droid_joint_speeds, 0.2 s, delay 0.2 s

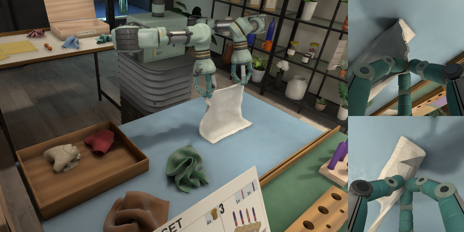R joints 109 28 -96 106 -123 101 44, 532 -96 191, 32 0 -95, -95 -4 -32, 1, tips 0 -11 145, 4 5 143, -7 4 143. L joints 104 33 -89 108 -130 109 117, 532 132 191, 33 0 -94, 22 97 8, 6, tips 0 12 144, 10 -2 143, -8 -7 144. Torso joints 285. Base. Camera 1205 -825 712, -65 54 -54, 61 79 6

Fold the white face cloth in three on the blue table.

[0.00, 0.00, 0.00, 0.01, 0.00, 0.00, 0.01, 1.00, 0.000, 0.000, 0.000, 0.000, 0.000, 0.000, 0.000, 0.000, 0.000, 0.00, -0.01, -0.01, 0.01, 0.01, 0.01, 0.00, 1.00, 0.000, 0.000, 0.000, 0.000, 0.000, 0.000, 0.000, 0.000, 0.000, 0.000, 0.000, 0.000, 0.00]
